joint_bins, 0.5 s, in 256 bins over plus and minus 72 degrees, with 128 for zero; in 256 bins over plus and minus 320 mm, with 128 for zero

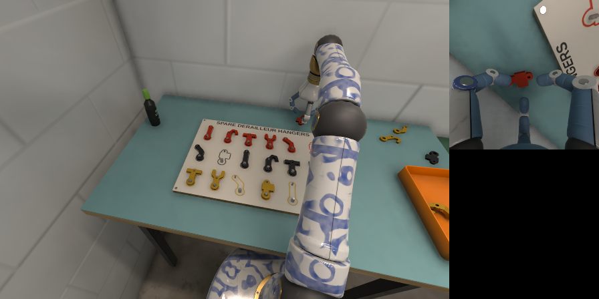R joints 17 49 4 43 -3 89 -119, 639 -156 1012, -1 1 -100, -25 97 1, 46, tips 0 -31 133, 26 15 132, -27 16 133. Torso joints 486. Base. Camera 19 151 1509, 67 0 -74, -1 -100 0

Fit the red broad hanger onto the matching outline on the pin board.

128 128 128 130 128 126 128 82 128 128 128 128 128 128 128 128 128 128 128 128 128
